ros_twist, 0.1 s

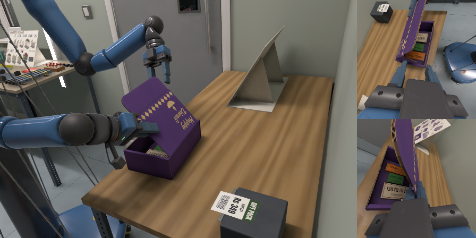R 518 -175 142, 64 63 -44, 70 -25 67, 8. L 528 61 198, 5 -64 -77, -89 32 -33, 50. Base. Camera 646 -819 513, -7 88 -47, 99 2 -10

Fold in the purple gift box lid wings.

right_twist: {linear: {x: 0.000, y: 0.000, z: 0.000}, angular: {x: 0.00, y: 0.00, z: 0.00}}
right_gripper: {position: 0.000}
left_twist: {linear: {x: -0.085, y: -0.133, z: 0.145}, angular: {x: 0.34, y: -0.43, z: 0.28}}
left_gripper: {position: 0.053}
cmd_vel: {linear: {x: 0.000, y: 0.000}, angular: {z: 0.00}}
